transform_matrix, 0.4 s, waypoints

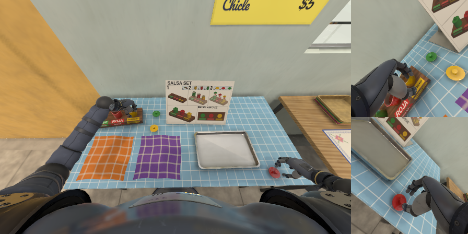R 244 -552 66, 0 0 -100, 98 18 0, 30, tips 15 24 125, 24 69 125, 6 70 126, -10 40 66, -22 39 60. L 567 273 129, 0 0 -100, -97 26 0, 31, tips 15 -23 124, 24 -69 125, 6 -69 125, -10 -40 66, -21 -39 60. Base. Head 0 55. Camera 122 0 721, 57 0 -82, 0 -100 0
right matrix: -0.177 0.984 0.005 0.244 0.984 0.177 -0.001 -0.552 -0.002 0.005 -1.000 0.066; gripper: 0.030; thumb: 0.015 0.024 0.125; index: 0.024 0.069 0.125; middle: 0.006 0.070 0.126; ring: -0.010 0.040 0.066; little: -0.022 0.039 0.060
left matrix: -0.256 -0.967 0.002 0.567 -0.967 0.256 0.003 0.273 -0.003 -0.002 -1.000 0.129; gripper: 0.031; thumb: 0.015 -0.023 0.124; index: 0.024 -0.069 0.125; middle: 0.006 -0.069 0.125; ring: -0.010 -0.040 0.066; little: -0.021 -0.039 0.060
base: 0.000 0.000 0.000
head: -0.002 0.961

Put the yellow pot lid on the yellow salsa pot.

right matrix: -0.177 0.984 0.005 0.244 0.984 0.177 0.000 -0.552 -0.001 0.005 -1.000 0.066; middle: 0.006 0.069 0.126; little: -0.021 0.039 0.060
left matrix: -0.199 -0.980 0.003 0.537 -0.980 0.199 0.003 0.183 -0.003 -0.002 -1.000 0.097; gripper: 0.027; thumb: 0.015 -0.024 0.124; index: 0.023 -0.069 0.126
